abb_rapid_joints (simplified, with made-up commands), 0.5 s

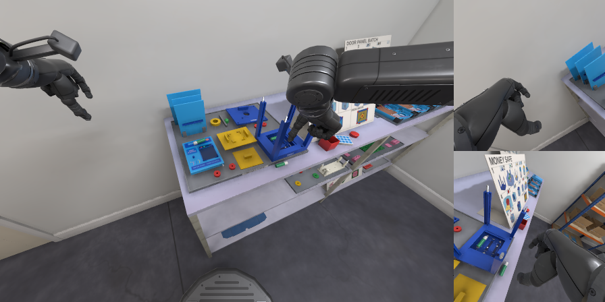R joints 136 37 -114 113 86 -102 142, 492 -221 179, 17 5 -98, 31 -95 0, 40, tips 15 8 125, 15 84 125, 6 44 74, -10 40 66, -21 39 59. L joints 101 67 -56 119 59 -99 59, 499 348 274, 25 8 -97, -91 -33 -26, 39, tips 15 -10 125, 15 -84 126, 6 -44 74, -10 -40 66, -22 -39 60. Torso joints 188. Base. Head 0 38. Camera 156 1 471, 68 0 -73, 0 -100 0
T_ROB_R: MoveAbsJ [135.6,37.0,-114.4,112.6,85.6,-101.8,141.6], v10, fine, tool0;
T_ROB_R: g_MoveTo 40.4;
T_ROB_R: Set_thumb [15.1,8.4,124.8];
T_ROB_R: Set_index [15.2,83.9,125.4];
T_ROB_R: Set_middle [6.1,43.7,74.2];
T_ROB_R: Set_ring [-9.8,40.2,65.6];
T_ROB_R: Set_little [-21.0,39.3,59.3];
T_ROB_L: MoveAbsJ [100.7,66.9,-55.6,119.0,58.7,-99.5,58.6], v10, fine, tool0;
T_ROB_L: g_MoveTo 38.8;
T_ROB_L: Set_thumb [15.3,-9.9,124.6];
T_ROB_L: Set_index [15.3,-83.7,125.5];
T_ROB_L: Set_middle [6.4,-43.7,74.0];
T_ROB_L: Set_ring [-9.8,-40.3,66.1];
T_ROB_L: Set_little [-21.5,-38.7,59.5];
Set_torso [188.2];
Set_base [0.0,0.0,0.0];
Set_head [-0.1,38.0];

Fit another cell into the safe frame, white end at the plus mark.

T_ROB_R: MoveAbsJ [122.5,33.3,-121.3,111.2,73.4,-91.8,148.7], v300, fine, tool0;
T_ROB_R: g_MoveTo 40.7;
T_ROB_R: Set_thumb [15.3,8.8,124.8];
T_ROB_R: Set_index [15.2,84.3,125.4];
T_ROB_R: Set_middle [6.9,43.7,74.2];
T_ROB_R: Set_ring [-9.9,41.0,66.1];
T_ROB_R: Set_little [-21.5,39.3,59.0];
T_ROB_L: MoveAbsJ [100.4,67.0,-55.7,119.1,58.6,-99.2,58.7], v10, fine, tool0;
T_ROB_L: g_MoveTo 38.4;
T_ROB_L: Set_thumb [15.3,-10.0,124.6];
T_ROB_L: Set_middle [6.4,-43.7,74.1];
T_ROB_L: Set_ring [-9.8,-40.3,65.5];
T_ROB_L: Set_little [-21.4,-38.7,59.5];
Set_torso [189.9];
